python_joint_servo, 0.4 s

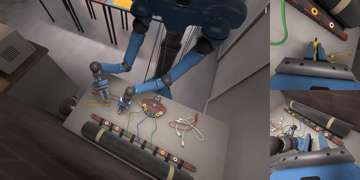R joints 25 20 118 52 -104 139, 571 -256 271, 58 58 -58, 71 -71 0, 27. L joints -43 25 80 -15 -72 -119, 570 -168 71, 56 -18 -81, 20 -92 34, 14. Torso joints 676. Base. Camera 772 80 1080, -38 -20 -90, -43 90 -1
right.servo_j([0.437, 0.346, 2.051, 0.912, -1.809, 2.425])
right.gripper.move(0.027)
left.servo_j([-0.755, 0.430, 1.400, -0.269, -1.262, -2.073])
left.gripper.move(0.014)
torso.move(0.676)
base.move(0.000, 0.000, 0.000)

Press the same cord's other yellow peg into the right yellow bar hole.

left.servo_j([-0.634, 0.517, 1.341, -0.059, -1.314, -1.752])
left.gripper.move(0.000)
